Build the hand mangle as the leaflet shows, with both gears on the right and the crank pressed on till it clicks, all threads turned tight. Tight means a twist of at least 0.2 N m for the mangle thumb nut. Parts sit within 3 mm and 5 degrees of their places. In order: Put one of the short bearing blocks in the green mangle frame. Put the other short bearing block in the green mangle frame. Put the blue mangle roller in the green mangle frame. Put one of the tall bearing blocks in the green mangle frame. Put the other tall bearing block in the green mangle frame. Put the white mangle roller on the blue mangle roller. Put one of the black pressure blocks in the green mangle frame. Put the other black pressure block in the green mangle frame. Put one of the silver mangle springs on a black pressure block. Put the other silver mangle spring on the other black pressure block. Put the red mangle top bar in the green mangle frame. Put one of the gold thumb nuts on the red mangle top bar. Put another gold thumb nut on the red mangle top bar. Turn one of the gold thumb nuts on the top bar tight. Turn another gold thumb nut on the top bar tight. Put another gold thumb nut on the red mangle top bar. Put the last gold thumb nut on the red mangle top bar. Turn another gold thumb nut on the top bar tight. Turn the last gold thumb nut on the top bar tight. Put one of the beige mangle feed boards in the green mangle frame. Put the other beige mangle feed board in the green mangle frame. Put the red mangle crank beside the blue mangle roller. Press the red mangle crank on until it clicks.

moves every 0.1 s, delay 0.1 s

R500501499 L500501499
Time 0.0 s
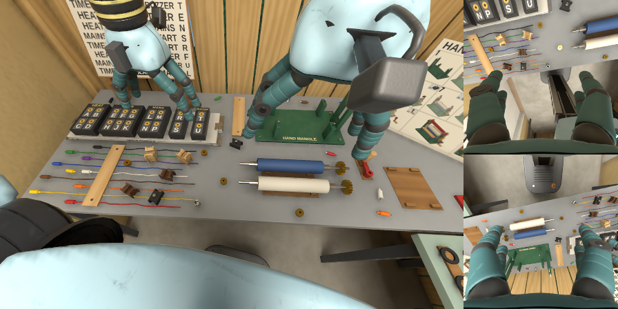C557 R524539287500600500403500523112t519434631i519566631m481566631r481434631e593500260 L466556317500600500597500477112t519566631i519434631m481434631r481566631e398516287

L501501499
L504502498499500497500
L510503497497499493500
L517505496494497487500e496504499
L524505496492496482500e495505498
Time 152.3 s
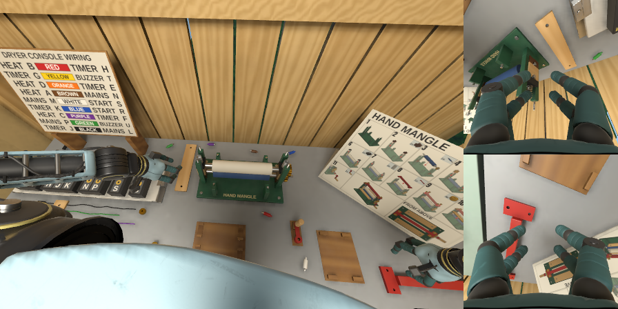C557 R645659254508600504479497598044t519470631i519530631m481530631r481470631e628543210 L447635324532585542421499562029t518523631i519477631m481477631r481522631e378545265

R565522467498520506500
R555520471498517505500
R538514479499512504500
R519508489499507502500
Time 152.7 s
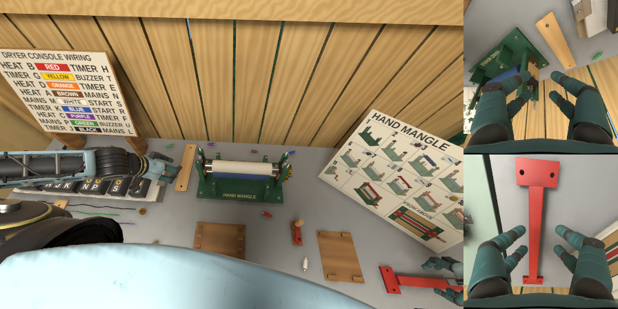C557 R667666243501600501502499600044t519470631i519530631m481530631r481470631e628555212 L447635324532585542421499562029t518523631i519477631m481477631r481522631e378545265

hold
hold
hold
hold
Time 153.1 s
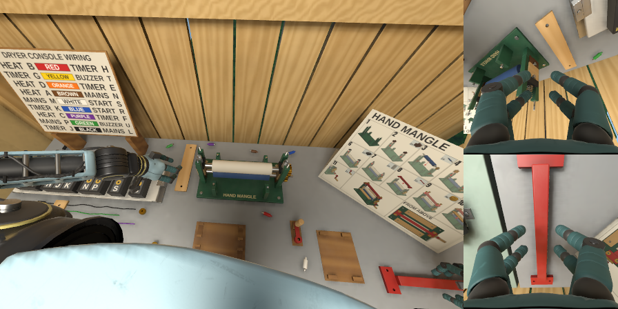C557 R670667241499600500506500600044t519470631i519530631m481530631r481470631e628556212 L447635324532585542421499562029t518523631i519477631m481477631r481522631e378545265

hold
hold
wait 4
R501511500
R502521500
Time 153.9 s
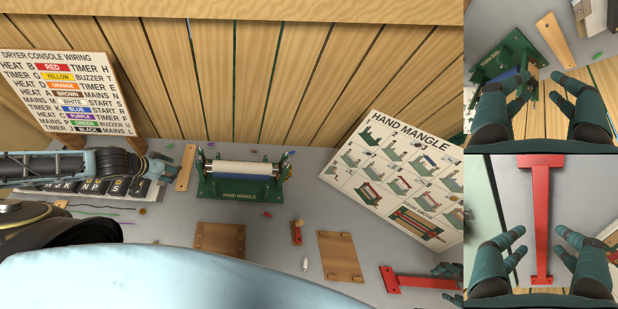C557 R670667241500600500506500600044t519470631i519530631m481530631r481470631e628557212 L447635324532585542421499562029t518523631i519477631m481477631r481522631e378545265

R502529501500500499500
R502530500
R501526500
R500520499
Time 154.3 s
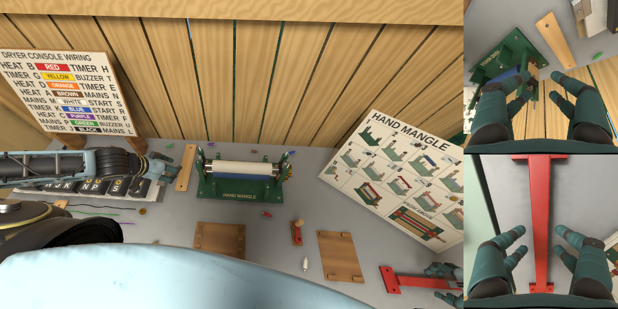C557 R671677242500600500506500600044t519470631i519530631m481530631r481470631e626567215 L447635324532585542421499562029t518523631i519477631m481477631r481522631e378545265

R499512500
hold
hold
Rt500505500i500495500m500495500r500505500
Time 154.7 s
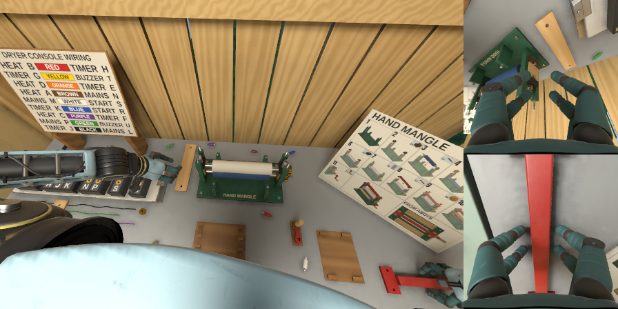C557 R671680242500600500506500600044t519470631i519530631m481530631r481470631e625570216 L447635324532585542421499562029t518523631i519477631m481477631r481522631e378545265

hold
Rt500505500i500494500
Rt500505500i500494500m500495500r500505500
Rt500505500i500494500m500495500r500505500
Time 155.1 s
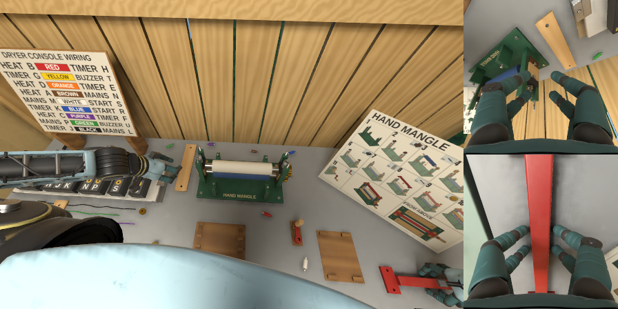C557 R671680242500600500506500600034t519475631i519525631m481525631r481474631e625570216 L447635324532585542421499562029t518523631i519477631m481477631r481522631e378545265

Rt500505500i500494500
Rt500505500i500494500m500495500r500504500
Rt500500499i500497500m500495500r500504500
Ri500499499m500501500r500502500
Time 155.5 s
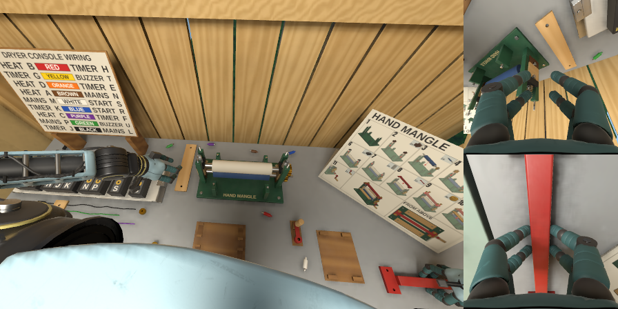C557 R671680242500600500506500600026t519478631i519520632m481520631r481479631e625570216 L447635324532585542421499562029t518523631i519477631m481477631r481522631e378545265

Rt500511496i500484494m500486495r500514495
Rt500521492i500470485m500473487r500528487
Rt500527488i500461477m500463479r500537479
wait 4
R501500500
hold
hold
hold
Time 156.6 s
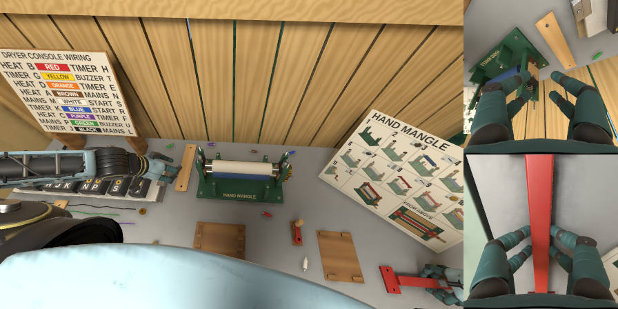C557 R671681242500600500506500600021t519481630i519518631m481519630r481481630e625571216 L447635324532585542421499562029t518523631i519477631m481477631r481522631e378545265

R500489500 L505506494497487499500t500503500i500497500m500497500r500504500
R499478501 L510511488494475497500
R494465505 L515515484492463495500i500497500
R485460512500501500500 L516516482491459495500
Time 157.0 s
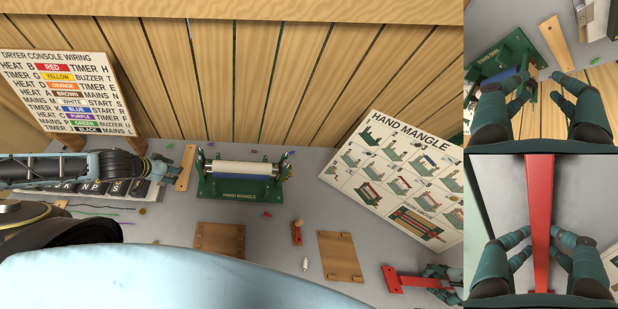C557 R671676242500600500506500600021t519481630i519518631m481519630r481481630e626564214 L449637322526586543412503547034t518525631i519475631m481475631r481525631e379549268

R471459522500502500500 L517517482491457494500
R459463532 L517517482491456493500
R452466540500502500500 L517518482492456492500
R449468543500503500500 L517517482493456491500
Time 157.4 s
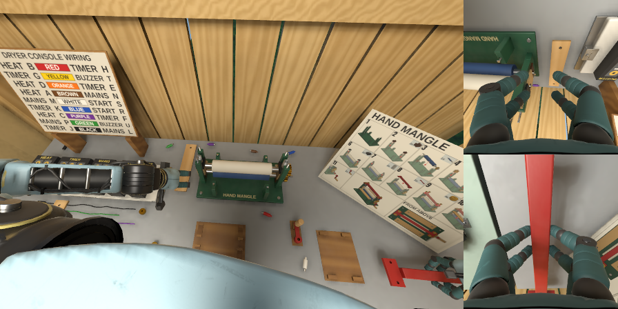C557 R661663250500600500508500600021t519481630i519518631m481519630r481481630e628550211 L455643316510590543401513497035t518526631i519474631m481474631r481526631e383563276

R449468544501503500500 L517517481495456490500
R448468543501503500500 L517517481496457489500
R448469543501503500500 L515516483497459490500
R450469542500503500500 L513514485497464491500
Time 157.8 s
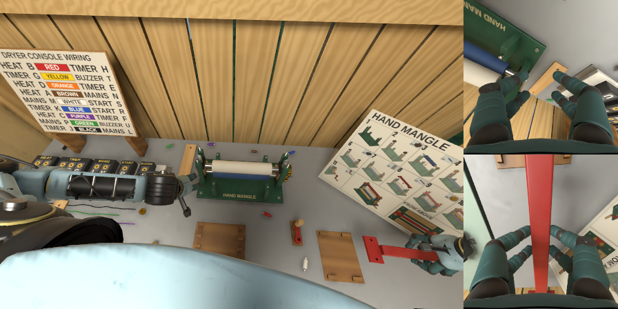C557 R644653264500600500511500599021t519481630i519518631m481519630r481481630e628545211 L461649309499592540418522447035t518526631i519474631m481474631r481526631e390576280

R456473537 L509510490498476494500
R464478530500502500500
R477487518
R489493509
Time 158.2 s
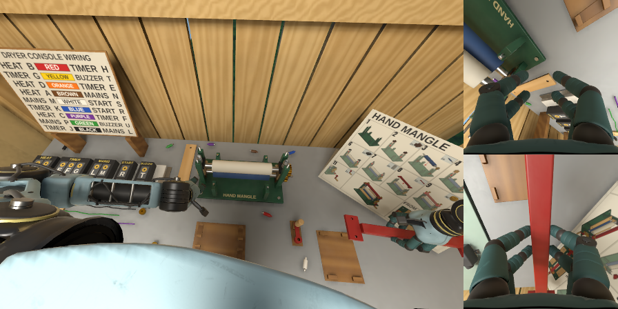C557 R629644276500600500514500599021t519481630i519518631m481519630r481481630e628548212 L464651306495593537437525427035t518526631i519474631m481474631r481526631e393581280

hold
hold
hold
R499499499
